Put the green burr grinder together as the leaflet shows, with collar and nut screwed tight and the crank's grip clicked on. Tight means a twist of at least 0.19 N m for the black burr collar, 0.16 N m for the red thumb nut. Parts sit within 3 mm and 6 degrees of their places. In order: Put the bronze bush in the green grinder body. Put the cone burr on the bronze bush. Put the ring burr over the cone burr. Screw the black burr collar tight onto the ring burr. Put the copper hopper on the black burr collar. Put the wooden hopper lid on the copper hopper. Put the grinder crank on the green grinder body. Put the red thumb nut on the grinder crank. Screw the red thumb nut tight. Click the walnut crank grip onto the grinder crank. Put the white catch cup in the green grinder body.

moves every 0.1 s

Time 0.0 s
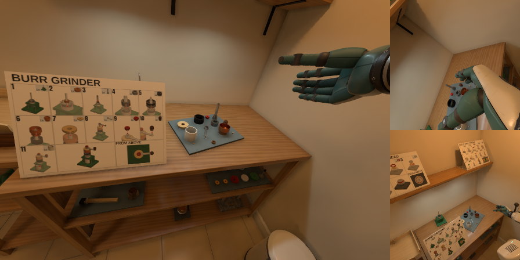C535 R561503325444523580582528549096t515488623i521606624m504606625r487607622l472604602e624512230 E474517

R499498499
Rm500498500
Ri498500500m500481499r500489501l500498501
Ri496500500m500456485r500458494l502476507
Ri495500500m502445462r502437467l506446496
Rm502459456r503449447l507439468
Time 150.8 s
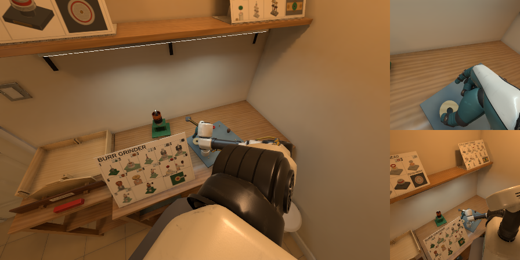C549 R508664387463591516540500592048t515504624i515590626m506543575r490540566l479540559e577601307 E445549

R503534492501498501500
R500526496500499501500
R499520498
R499510500
hold
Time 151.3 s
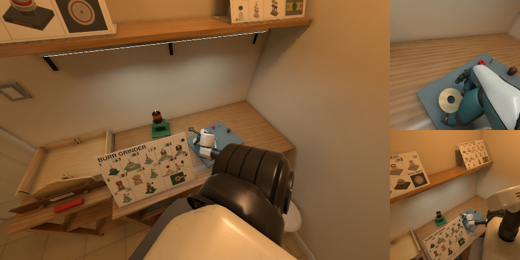C549 R509677385461591516539500592048t515504624i515590626m506543575r490540566l479540559e572611299 E445549

R499499500
hold
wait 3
R498499501
hold
hold
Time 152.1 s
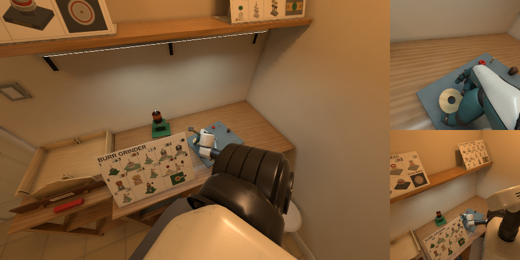C549 R509678386461591516539500592048t515504624i515590626m506543575r490540566l479540559e572611299 E445549

hold
R499504499t499502500
R499510499t500506500i501496500m500500498r500500499l500500499
R499512498t500502500i500498500m500500499r500500501l500499500
R500511498t500504500i500497500r500501500
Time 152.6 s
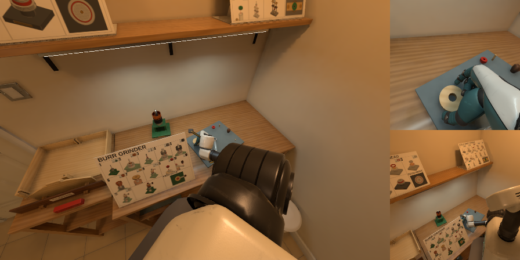C549 R509682385461591516539500592043t515507624i515588626m506544573r490540566l479539559e570613298 E445549

R500506499t500498500i499500500m500500501r500500501
hold
R499499499i500501500
Rt500504500i501497500
hold
Ri500497500
Rt500504500i500496500
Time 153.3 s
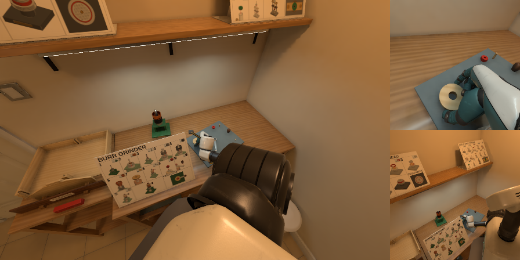C549 R509683385461591516539500592038t515510624i515584626m506544574r490540566l478539559e569615297 E445549

Rt500504500i500496500
Ri500496500
Rt500502500i500498500r500500499
Rt500506500i500494500m500500498r500500498l500501498
Rt501511499i501489499m500500497r500500497l501500497
Rm500500497r500500497l501501497
Rt501512499i501488499m500500497r500500497l501501497
Rt500512499m500500497r500500497
Rm500500497r500500497l500500498
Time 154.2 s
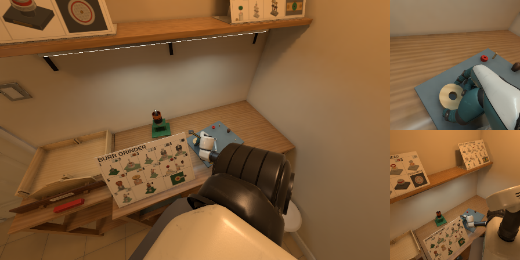C549 R509683385461591516539500592035t515512624i515582626m506544570r490540562l479540555e569614297 E445549

Rm500500497r500500497l500500498
hold
Rm500500497r500501497l500501498
hold
Rt501512499m500500497l500501498
R499493500
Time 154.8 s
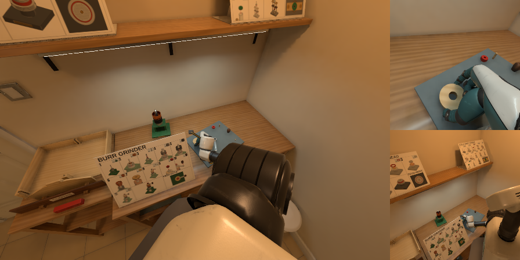C549 R509683385461591516539500592035t515512624i515582626m506544564r490541557l478541551e569614297 E445549

R499484500m500501498r500501499l500501499
R498473500
R497465501
R492458503r499502499
R486453506
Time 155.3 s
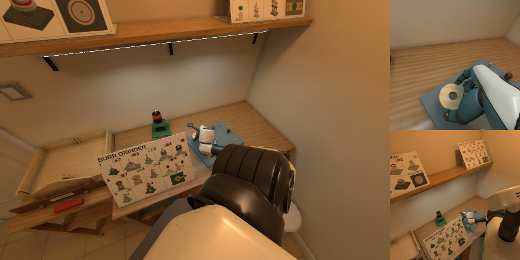C549 R508670386461591516539500592036t515512624i515582626m506545563r490542556l478542551e576606304 E445549

R478451509500498500500
R473451511500496499500
R469452513500495499500
R466453515500493500500
R465457516500490500500
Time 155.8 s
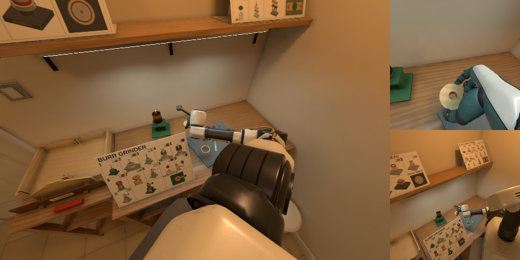C549 R492643393460591513531500595036t515512624i515582626m506545563r489543556l478542551e574595318 E445549

R462459517500488500500
R460462517500486500500
R458464517500485500500
R457466519501484500500
R455468519501482500500
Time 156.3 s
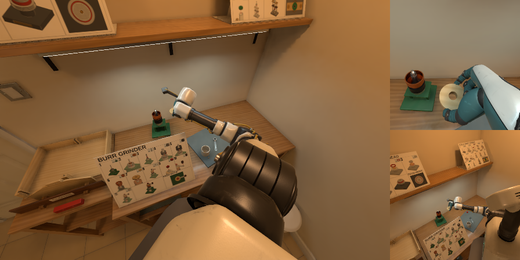C549 R472625402458591502504500600036t515512624i515582626m506545563r489543556l478542551e555602325 E445549

R454470519500481500500
R455472519500480500500
R457476518501480500500
R458479517501480500500
R461488515501482500500
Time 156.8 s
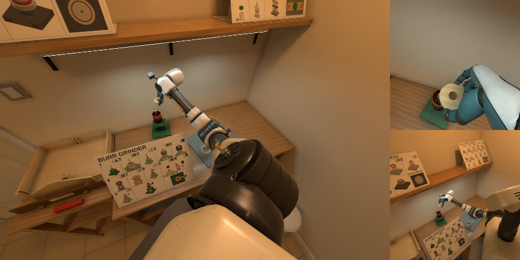C549 R451614410460591487472501596036t515512624i515582626m506545563r489543556l478542551e523601332 E445549

R468499513501485500500
R476512509501489500500
R486520506501493500500
R493525503501496500500
R497526501
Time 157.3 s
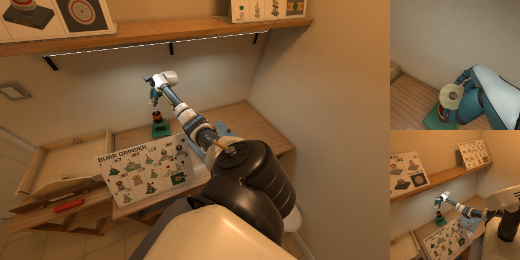C549 R439622415463591480454501589036t515512624i515582626m506545563r489543556l478542551e507595334 E445549

R499525499
R500522498
R500514498
R501505499
R501500499
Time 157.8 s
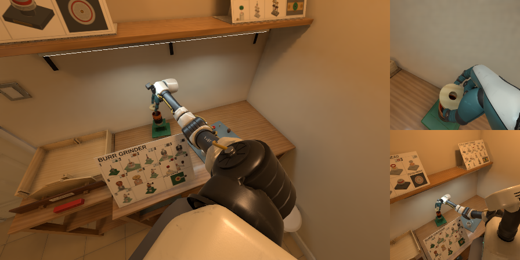C549 R439630415463591480454500589036t515512624i515582626m506545563r489543556l478542551e507597332 E445549

hold
hold
R500497498
hold
R501497497
R501496496
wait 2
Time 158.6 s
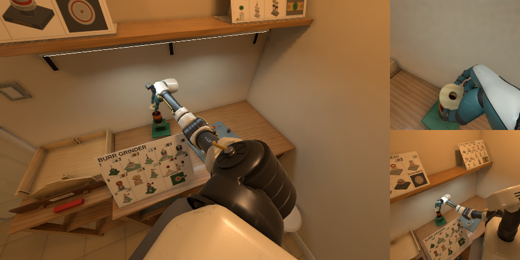C549 R439630415463591481454500589036t515512624i515582626m506545563r489543556l478542551e507597332 E445549

hold
R501501498
R502504498
R502509497
R501512498
R500513498
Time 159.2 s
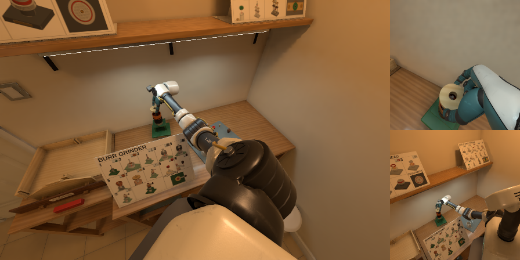C549 R440634415463591481454500589036t515512624i515582626m506545563r489543556l478542551e507598331 E445549

R500510498
R500505498
hold
hold
hold
hold
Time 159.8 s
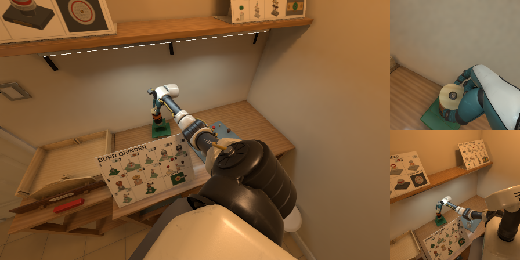C549 R440637415463591481454500589036t515512624i515582626m506545563r489543556l478542551e507599331 E445549

R500500498
R500502499
R501503499
R501503498
R501504498
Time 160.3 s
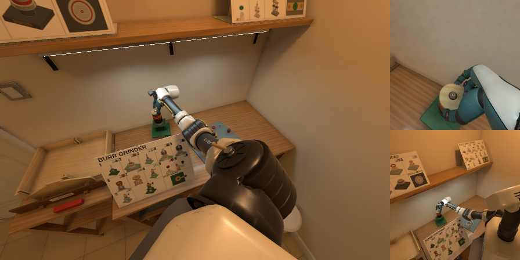C549 R440639415463591481454500589036t515512624i515582626m506545563r489543556l478542551e507599331 E445549

R500504498
R500503498
R500503498
R500503498
R500502498
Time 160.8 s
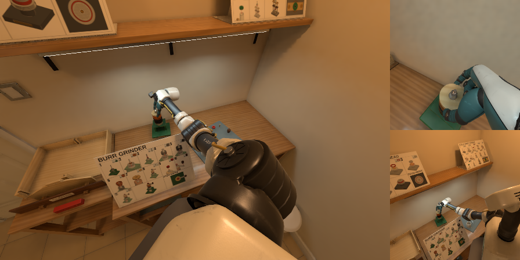C549 R440642415463591481454500589036t515512624i515582626m506545563r489543556l478542551e506599330 E445549

hold
Rt502512499i500489499
hold
hold
hold
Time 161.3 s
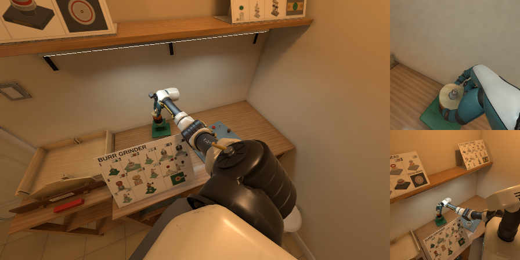C549 R440643415463591481454500589036t516512624i515582625m506545563r489543556l478542551e506599330 E445549

hold
R501499498
R501500498
hold
Rt499512499
R501498498
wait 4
R500498499
Rt499506500i501494500
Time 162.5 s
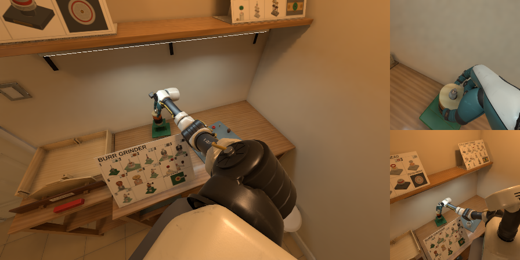C549 R440643415463591481454500589036t516512624i515582625m506545563r489543556l478542551e506599331 E445549

R500498498t500501500i500500501
Rt500498500i500502500
Rt500496500i500504500
Rt500490500i500509499m500499503r500499502l500499501
Rm500500506r501497503l501497503
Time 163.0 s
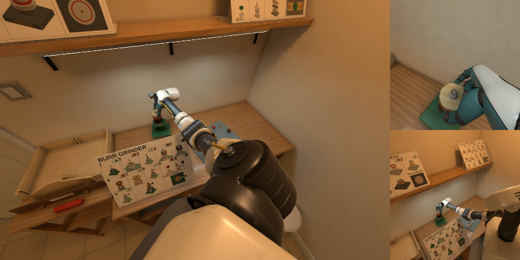C549 R440643415463591481454500589046t516505625i515590625m506544565r490542557l478541551e506599330 E445549

Rt499494500i500504500m500500506r500499505l500499504
Rm500500506r500499503l501499503
Rt499500500m500499505r500501505l501499506
Rm500499504r500499505
R500494498
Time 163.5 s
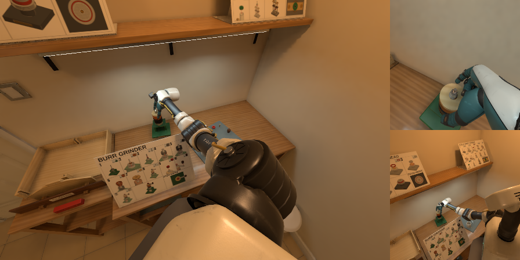C549 R440643415463591481454500589050t515502625i515591626m506543573r490541564l479539558e506599330 E445549

R500487498r500500502
R501478499m500500501r500500501
R501471499
R501471498
R501476498
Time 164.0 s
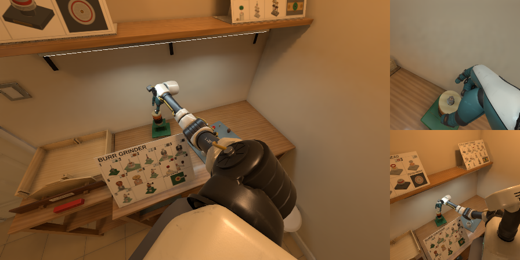C549 R440632415463591481455500589050t515502625i515591626m506543574r490541566l479539559e508598331 E445549

R500485498
R500492499
hold
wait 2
Ri501501500m500500501
Rt500497500i503504500m500501511
